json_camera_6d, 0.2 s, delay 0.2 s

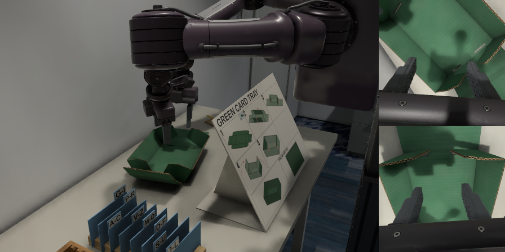R -34 -11 1228, -3 95 31, 97 10 -22, 54. L -78 13 1076, 1 74 67, 37 62 -69, 70. Base. Camera 614, -1 -91 -42
{"right": {"position": [-0.034, -0.011, 1.228], "rotation": [0.238, -0.297, 0.925, 0.971, 0.104, -0.217], "gripper": 0.054}, "left": {"position": [-0.078, 0.013, 1.076], "rotation": [0.929, -0.256, 0.267, 0.370, 0.619, -0.693], "gripper": 0.070}, "base": [0.000, 0.000, 0.000]}

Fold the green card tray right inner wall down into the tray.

{"right": {"position": [-0.019, -0.047, 1.271], "rotation": [-0.325, -0.334, 0.884, 0.946, -0.107, 0.308], "gripper": 0.079}, "left": {"position": [-0.072, 0.031, 1.105], "rotation": [0.643, -0.517, 0.564, 0.764, 0.389, -0.515], "gripper": 0.020}, "base": [0.000, 0.000, 0.000]}
